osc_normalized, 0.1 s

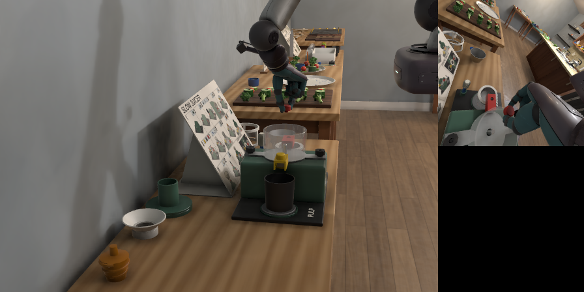R 441 16 257, 0 0 -100, -51 -86 0, 9, tips 15 31 124, 15 65 125, 7 45 63, -10 43 56, -22 42 51. Base. Camera 275 1449 603, 23 -92 -30, -97 -24 -3

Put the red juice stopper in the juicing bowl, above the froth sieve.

[0.000, -0.071, -0.102, 0.000, 0.000, 0.000, 1.00, 0.000, 0.000, 0.000, 0.000, 0.000, 0.000, 0.000, 0.000, 0.000, 0.000, 0.000, 0.000, 0.000, 0.000, 0.000, 0.000, 0.000, 0.000]
